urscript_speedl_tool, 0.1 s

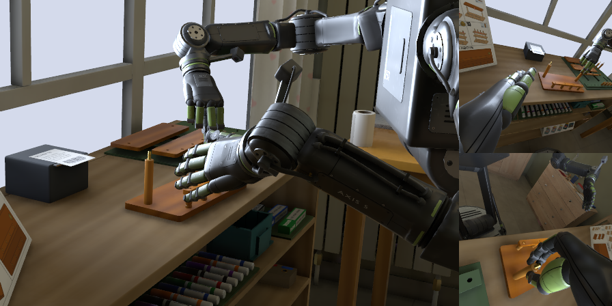R -20 374 1509, 3 100 -6, 32 -6 -95, 8, tips 15 35 124, 24 57 125, 7 58 125, -10 41 59, -21 40 53. L 49 312 1045, 35 58 74, 92 -7 -38, 29, tips 56 -104 74, 27 -143 97, 4 -153 102, -18 -145 97, -39 -122 87. Base. Camera 469, 2 26 97, 100 -6 0

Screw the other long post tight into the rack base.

speedl(in_tool([0.004, -0.006, 0.004, -0.06, -0.16, 1.92]), a=5) # right
rq_move(255) # right
set_thumb([0.000, 0.000, 0.000]) # right
set_index([0.000, 0.000, 0.000]) # right
set_middle([0.000, 0.000, 0.000]) # right
set_ring([0.000, 0.000, 0.000]) # right
set_little([0.000, 0.000, 0.000]) # right
speedl(in_tool([0.000, 0.000, 0.000, 0.00, 0.00, 0.00]), a=5) # left
rq_move(177) # left
set_thumb([0.000, 0.000, 0.000]) # left
set_index([0.000, 0.000, 0.000]) # left
set_middle([0.000, 0.000, 0.000]) # left
set_ring([0.000, 0.000, 0.000]) # left
set_little([0.000, 0.000, 0.000]) # left
set_base([0.000, 0.000, 0.00])
